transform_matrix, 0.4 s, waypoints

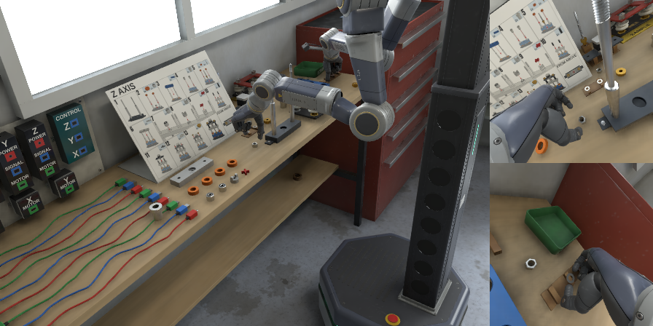R 503 -417 5, 0 0 -100, 41 -91 0, 17, tips 17 24 106, 17 70 107, 7 43 74, -10 40 66, -22 39 59. L 428 222 53, -1 -17 -99, -100 2 0, 27, tips 15 -18 124, 15 -76 125, 6 -43 74, -10 -40 66, -22 -39 60. Base. Camera -366 1196 698, 56 -65 -51, -79 -61 -8
right matrix: 0.913 0.407 0.003 0.503 0.407 -0.913 0.002 -0.417 0.003 0.000 -1.000 0.005; gripper: 0.017; thumb: 0.017 0.024 0.106; index: 0.017 0.070 0.107; middle: 0.007 0.043 0.074; ring: -0.010 0.040 0.066; little: -0.022 0.039 0.059
left matrix: -0.016 -1.000 -0.007 0.428 -0.985 0.017 -0.172 0.222 0.172 0.005 -0.985 0.053; gripper: 0.027; thumb: 0.015 -0.018 0.124; index: 0.015 -0.076 0.125; middle: 0.006 -0.043 0.074; ring: -0.010 -0.040 0.066; little: -0.022 -0.039 0.060
base: 0.000 0.000 0.000

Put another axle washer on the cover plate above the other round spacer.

right matrix: 0.913 0.407 0.003 0.504 0.407 -0.913 0.003 -0.417 0.004 -0.001 -1.000 0.006; gripper: 0.009; thumb: 0.017 0.029 0.106; index: 0.017 0.061 0.107; little: -0.021 0.039 0.058
left middle: 0.006 -0.043 0.073; ring: -0.010 -0.040 0.065
